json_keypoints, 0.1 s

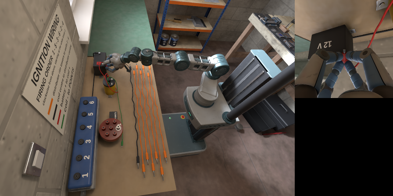R 701 -308 940, 69 -34 -64, 72 43 54, 11, tips 0 -15 158, 19 0 158, 0 15 157, -13 0 157. Base. Camera 638 479 1715, -20 -53 -83, -98 15 14
{"arm": {"points": [618.9, -267.3, 1017.4, 689.9, -314.7, 931.6, 712.5, -301.2, 948.6], "thumb": [0.0, -15.5, 157.6], "index": [19.0, 0.0, 157.7], "middle": [0.0, 14.9, 157.3], "ring": [-13.1, 0.0, 157.2]}, "base": [0.0, 0.0, 0.000]}

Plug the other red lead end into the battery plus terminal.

{"arm": {"points": [620.0, -268.2, 1017.6, 695.1, -313.3, 934.9, 709.5, -304.7, 945.7], "thumb": [0.0, -10.4, 155.1], "index": [10.4, 0.0, 154.0], "middle": [0.0, 7.4, 153.9], "ring": [-6.2, 0.0, 154.0]}}
